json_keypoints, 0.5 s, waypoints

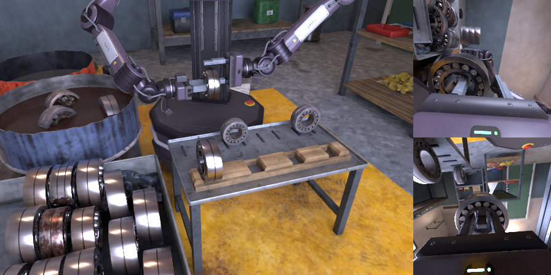R 254 61 479, -47 88 -2, -88 -47 0, 34. L 258 57 523, 47 -88 0, 0 0 100, 56. Base. Camera 1224 264 872, -83 -18 -52, -21 98 -1
{"right": {"points": [311.0, -44.5, 481.5, 278.4, 74.1, 479.5, 230.4, 48.4, 479.4]}, "left": {"points": [201.2, 162.8, 523.4, 258.1, 57.2, 561.2, 257.8, 57.0, 485.5]}, "base": [0.0, 0.0, 0.000]}

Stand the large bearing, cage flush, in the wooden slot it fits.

{"right": {"points": [311.8, -45.0, 483.0, 289.9, 79.5, 483.2, 219.8, 41.8, 482.9]}, "left": {"points": [200.9, 162.2, 523.6, 257.7, 56.5, 534.1, 257.6, 56.4, 513.8]}, "base": [0.0, 0.1, 0.000]}
